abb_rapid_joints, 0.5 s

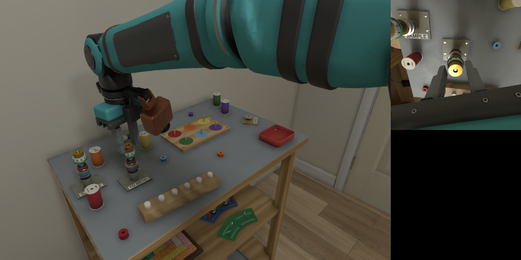R joints 0 5 99 0 76 166, 701 -1 117, 0 0 -100, 25 -97 0, 34. Camera 183 214 456, 66 -56 -50, -66 -75 -3
MoveAbsJ [0.1,4.6,99.0,0.1,76.2,165.5], vmax, fine, tool0;
g_MoveTo 33.9;

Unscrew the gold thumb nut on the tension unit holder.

MoveAbsJ [0.0,4.5,99.1,-0.2,75.9,158.3], vmax, fine, tool0;
g_MoveTo 13.6;
